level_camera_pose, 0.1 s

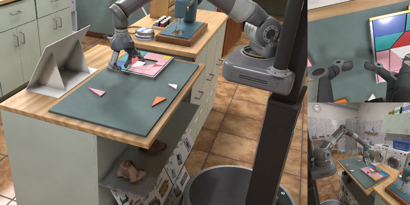R -115 686 1596, 4 100 5, 58 -6 81, 28, tips 0 -27 158, 30 125 157, 0 24 160, -30 122 159. Base. Camera 756, 2 48 88, 100 -5 0
R471671649504600505558494581028t500500500i500500500m500500500r500500500 B500500500

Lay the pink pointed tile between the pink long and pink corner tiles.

R464671638504600505558494581028r500503497
